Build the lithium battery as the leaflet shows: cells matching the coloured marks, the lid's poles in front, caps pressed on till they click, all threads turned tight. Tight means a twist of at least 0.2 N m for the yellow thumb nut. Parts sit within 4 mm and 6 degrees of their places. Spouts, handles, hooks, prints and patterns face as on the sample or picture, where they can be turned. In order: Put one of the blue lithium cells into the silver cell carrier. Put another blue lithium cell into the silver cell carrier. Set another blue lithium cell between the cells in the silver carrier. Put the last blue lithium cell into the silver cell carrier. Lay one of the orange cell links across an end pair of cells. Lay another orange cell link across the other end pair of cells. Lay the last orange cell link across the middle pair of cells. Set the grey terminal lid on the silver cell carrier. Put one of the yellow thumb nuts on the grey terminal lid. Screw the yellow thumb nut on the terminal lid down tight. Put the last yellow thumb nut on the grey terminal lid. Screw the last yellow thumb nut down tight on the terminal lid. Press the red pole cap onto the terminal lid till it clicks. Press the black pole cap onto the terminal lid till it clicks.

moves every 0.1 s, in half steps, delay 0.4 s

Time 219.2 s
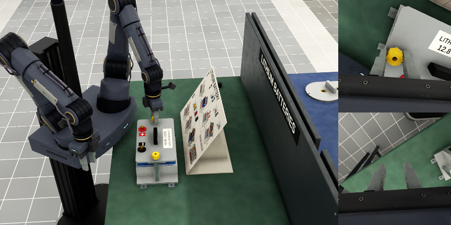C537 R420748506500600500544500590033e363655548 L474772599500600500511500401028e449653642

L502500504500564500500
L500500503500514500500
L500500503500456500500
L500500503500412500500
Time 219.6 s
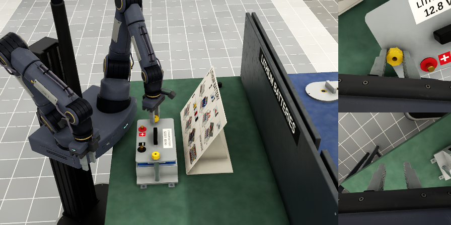C537 R420748506500600500544500590033e363655548 L474772599500600500435500424028e454654646

L499498502500394500500
L499498502500390500500
L499500502500386500500e469494478
L497500503500386500500
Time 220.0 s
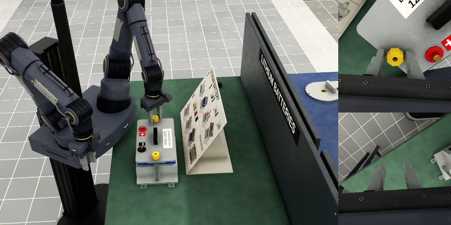C537 R420748506500600500544500590033e363655548 L474772599500600500438500421038e453654646

L497498503501386498500
L500500503501388498500
L499500502500388500500e465500470
L499498502500390500500
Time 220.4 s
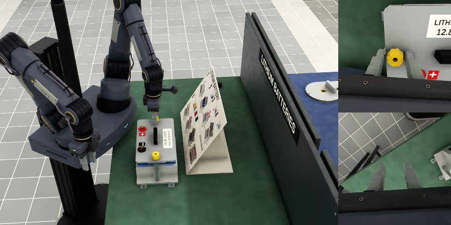C537 R420748506500600500544500590033e363655548 L474772599500600500515500401038e447653642

L499498502500390500500
L499500502500390500500e461504466
L499500502500390500500
L499500502500388500500
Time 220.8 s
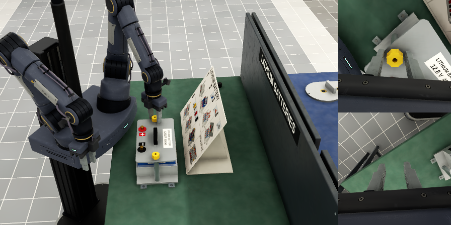C537 R420748506500600500544500590033e363654548 L474772599500600500584500446038e440653636

L500500503500390500500e456514459
L499500504500388500500
L499498502500390500500
L499498502500390500500e452524451
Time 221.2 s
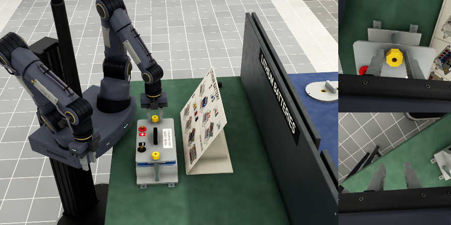C537 R420748506500600500544500590033e363654547 L474772599500600500597500525038e432654629

L500500503500390500500
L500500503500388500500
L499500502500390500500e455538451
L499500502500388500500
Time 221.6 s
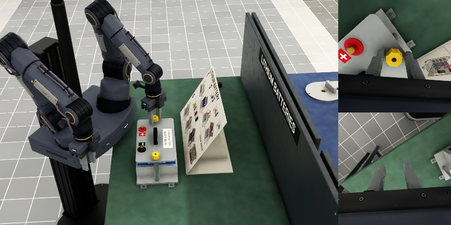C537 R420748506500600500544500590033e363654548 L474772599500600500547500588038e422658619

L499500502500390500500
L500498503500388500500e464548453
L500498503500386500500
L499500504500390500500
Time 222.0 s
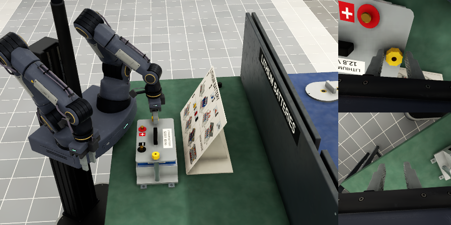C537 R420748506500600500544500590033e363654547 L474772599500600500466500594038e412666608

L499500504500388500500e473552458
L500500503500398500462
L499500502500436500500
hold
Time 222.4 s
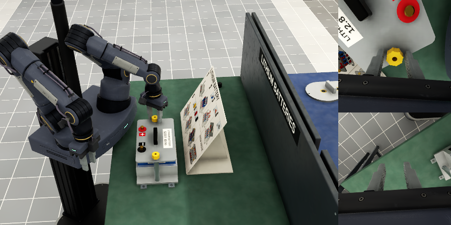C537 R420748506500600500544500590033e363655548 L474771599500600500407500538038e405676599

hold
hold
hold
hold
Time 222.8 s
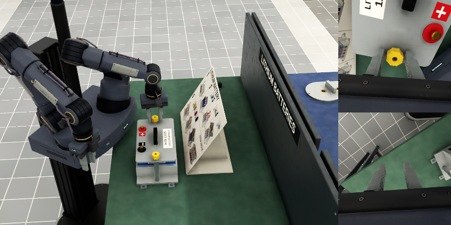C537 R420748506500600500544500590033e363655548 L474772599500600500402500480038e402683594

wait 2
L500500503500546500500
L500500503500592500500e518460528
L500500503500612500500
L500500503500610500500e526452541
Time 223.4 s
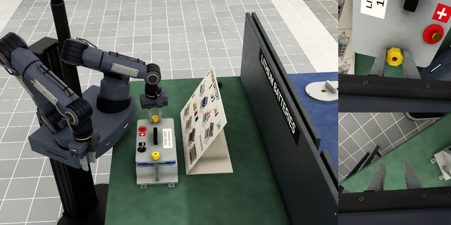C537 R420748506500600500544500590033e363655548 L474772599500600500402500480029e402683594

L499500504500614500500
L499500504499614502500e533454544
L499500504499610502500
L499500504500610500500
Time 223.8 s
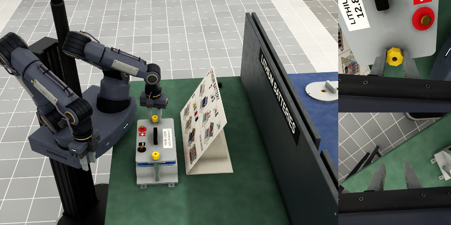C537 R420748506500600500544500590033e363655548 L474772599500600500409500543029e407673601

L499500504499610502500
L499500504499612502500e546464548
L499500504500612500500
L499500504500612500500
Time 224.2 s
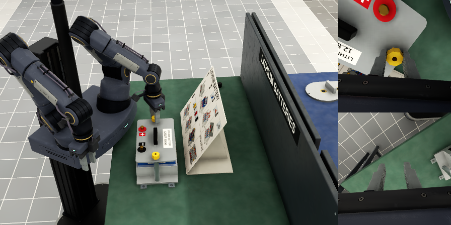C537 R420748506500600500544500590033e363655548 L474772599500600500471500596029e414664612

L498500506500610500500
L498500506502612501500e547482543
L498500506502610501500
L498500506502610501500e542490534
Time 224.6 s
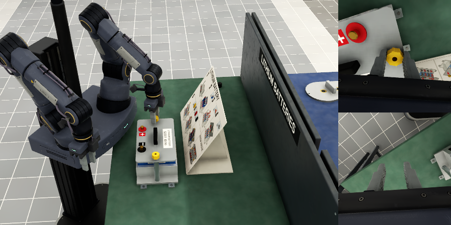C537 R420748506500600500544500590033e363655548 L474772599500600500551500586029e424657622

L498500506502614501500
L499500507500612500500
L500500506500612500500e538496530
L500500506502612501500
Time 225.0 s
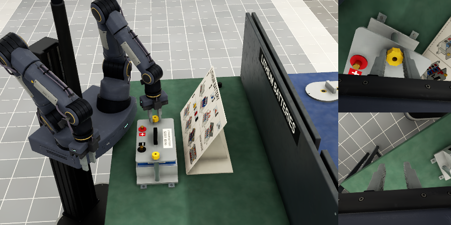C537 R420748506500600500544500590033e363655548 L474772599500600500598500521029e434654631

L500500506500612500500
L500500506500610500500
L500500506500610500500e527502521
L500500506500612500500
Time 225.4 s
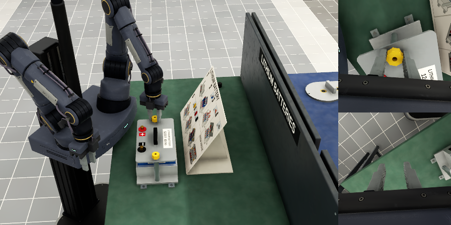C537 R420748506500600500544500590033e363654548 L474772599500600500581500441029e443653638

L500500506500610500500
L500500506500610500500
L500500506500612500500e523504517
L502500504500604500510
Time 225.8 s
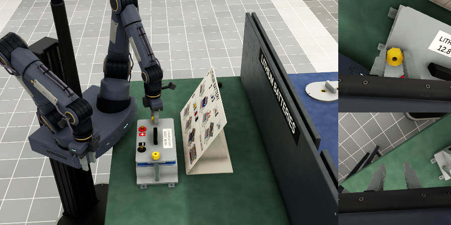C537 R420748506500600500544500590033e363654548 L474772599500600500511500401029e449653643

L500500503500564500500
L500500503500512500500
L500500503500458500500
L499500504500418500500
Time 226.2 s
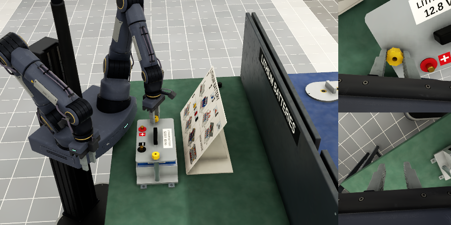C537 R420748506500600500544500590033e363655548 L474772599500600500435500424029e455654647

L497500503500398500500e475494484
L499500502500394500500
L499498502501394498500
L499498502500392500500e471496478
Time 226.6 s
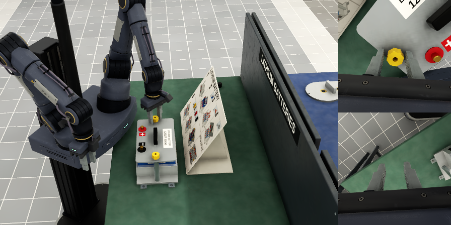C537 R420748506500600500544500590033e363655548 L474772599500600500437500422039e454654646

L499500502500394500500
L497500503500392500500
L499498502500392500500
L500498503500394500500e464502472
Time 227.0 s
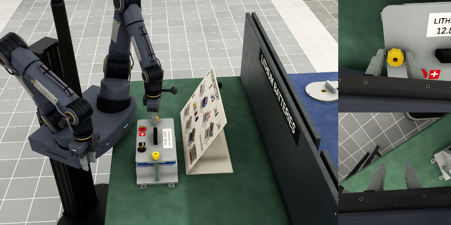C537 R420748506500600500544500590033e363654548 L474772599500600500510500401039e448653642

L500500503500394500500
L499500502500394500500
L499500502500394500500
L499500502500394500500e456510462
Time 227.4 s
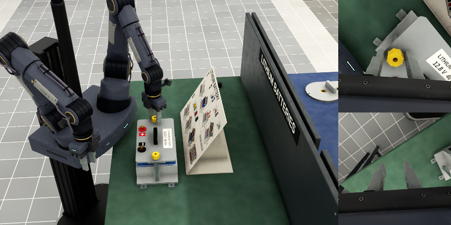C537 R420748506500600500544500590033e363654547 L474772599500600500579500439039e441653637

L497498503500394500500
L499498502500394500500
L500500503500394500500e457518455
L500500503500394500500
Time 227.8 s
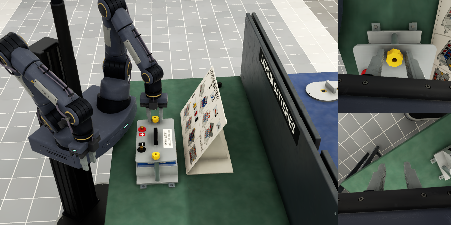C537 R420748506500600500544500590033e363654548 L474772599500600500599500513039e433654630

L499500502500394500500
L499500502500396500500e458528454
L500500503500392500500
L499498502500394500500
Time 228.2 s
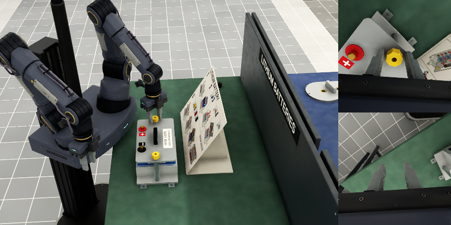C537 R420748506500600500544500590033e363654548 L474772599500600500560500580039e423657621

L499498502500392500500e459540452
L499500504499392502500
L499500504500392500500e465546454
L500500503500402500461
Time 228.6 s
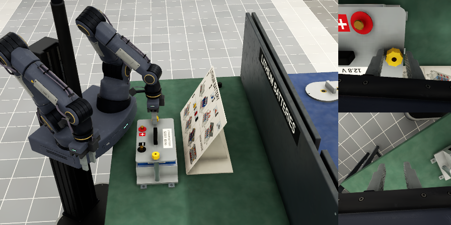C537 R420748506500600500544500590033e363654547 L474772599500600500485500599039e414664611

L499500502500442500500
L500500503
hold
hold
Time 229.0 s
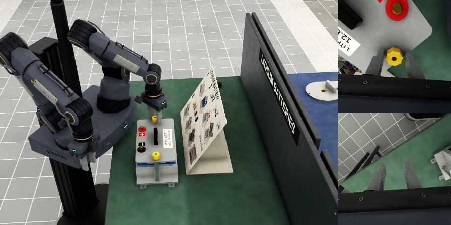C537 R420748506500600500544500590033e363654547 L474772599500600500419500559039e407673601

hold
hold
hold
hold
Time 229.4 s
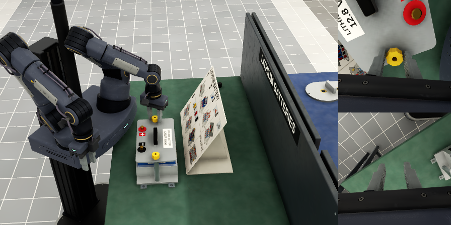C537 R420748506500600500544500590033e363654547 L474772599500600500410500544029e407674601

L499500504498544499500e507484516
L499500504498588499500
L499500504500608500500
L499500504500608500500e535456546
L497500503500610500500
L497500503499606502500e539464547
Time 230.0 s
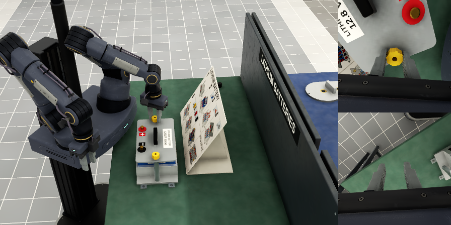C537 R420748506500600500544500590033e363654548 L474772599500600500422500562028e409671604

L499500504499606502500
L499500504499606502500
L499500504499608502500e545472546
L498500506499608502500
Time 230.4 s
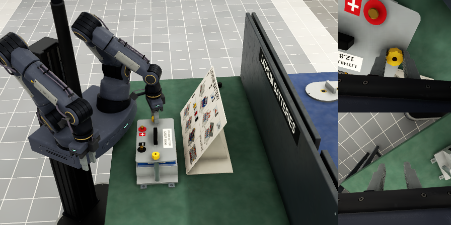C537 R420748506500600500544500590033e363655548 L474772599500600500490500600028e417662614

L498500506499606502500
L498500506499606502500
L498500506499606502500e544486538
L498500506500604503500
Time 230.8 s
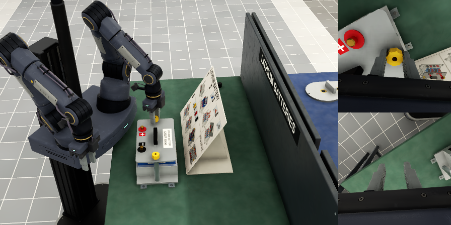C537 R420748506500600500544500590033e363655548 L474772599500600500564499577028e426656623

L498500506500606503500
L499500507500606503500
L500500506502606501500e536498528
L500500506502606501500
